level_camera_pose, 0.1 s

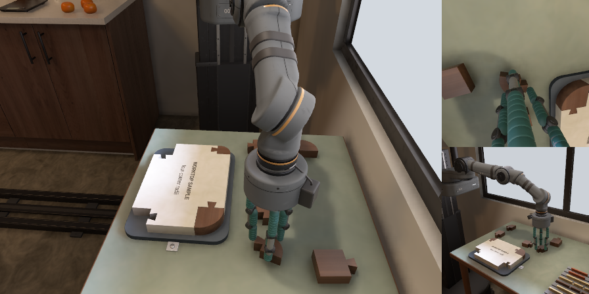R 84 532 399, 0 100 0, -88 0 -47, 46. Base. Camera 567, -1 60 80, 100 1 0
R521633350500600500412500453046 B500500500

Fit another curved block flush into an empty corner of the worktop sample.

R521633350500600500411500454036
